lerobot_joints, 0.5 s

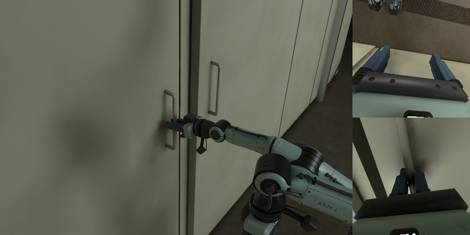R joints -36 56 -56 44 28 9 -4, 719 -89 1068, 97 -1 -26, 1 100 1, 20. L joints 32 -25 19 85 -9 104 -19, 165 312 1168, 0 0 -100, 0 100 0, 94. Torso joints 249. Camera -12 852 1873, 50 -67 -55, -80 -60 0
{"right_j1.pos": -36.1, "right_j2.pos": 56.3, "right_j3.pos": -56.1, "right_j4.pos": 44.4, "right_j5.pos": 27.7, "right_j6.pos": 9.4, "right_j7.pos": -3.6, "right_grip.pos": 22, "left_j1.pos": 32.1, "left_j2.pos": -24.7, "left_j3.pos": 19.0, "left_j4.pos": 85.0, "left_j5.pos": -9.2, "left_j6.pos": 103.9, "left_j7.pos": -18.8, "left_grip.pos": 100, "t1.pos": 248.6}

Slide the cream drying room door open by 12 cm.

{"right_j1.pos": -36.2, "right_j2.pos": 56.2, "right_j3.pos": -55.4, "right_j4.pos": 44.5, "right_j5.pos": 27.6, "right_j6.pos": 9.3, "right_j7.pos": -4.1, "right_grip.pos": 41, "left_j1.pos": 32.1, "left_j2.pos": -24.8, "left_j3.pos": 19.2, "left_j4.pos": 85.0, "left_j5.pos": -9.2, "left_j6.pos": 103.9, "left_j7.pos": -18.6, "left_grip.pos": 100, "t1.pos": 248.6}
